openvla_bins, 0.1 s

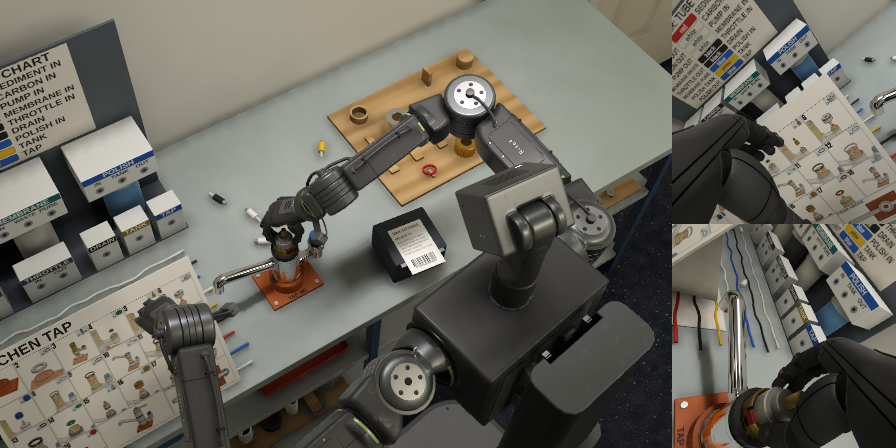R -102 28 1696, -1 55 84, -97 -20 12, 28, tips 12 18 104, 20 58 105, 5 59 105, -9 36 47, -18 35 43. L -267 178 1434, 0 55 83, 65 64 -42, 81, tips 13 10 103, 18 -89 104, 3 -90 105, -11 -90 102, -24 -88 86. Base. Camera 1597, 1 -55 -83

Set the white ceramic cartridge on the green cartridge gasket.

128 128 128 128 128 128 98 128 124 128 128 131 128 128 131 128 128 128 128 128 128 128 128 128 128 128 128 128 255 128 128 128 128 128 128 128 128 128 128 128 128 128 128 128 128 128 128
